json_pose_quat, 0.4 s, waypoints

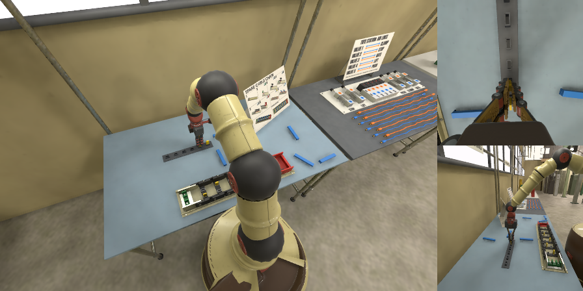R 630 -138 872, 0 0 -100, 97 -24 0, 5. Base. Camera 39 147 1732, 47 -35 -81, -59 -81 0
{"arm": {"position": [0.630, -0.138, 0.872], "rotation": [0.001, -0.788, -0.616, 0.001], "gripper": 0.005}, "base": [0.000, 0.000, 0.000]}

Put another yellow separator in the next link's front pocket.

{"arm": {"position": [0.603, -0.149, 0.933], "gripper": 0.000}}
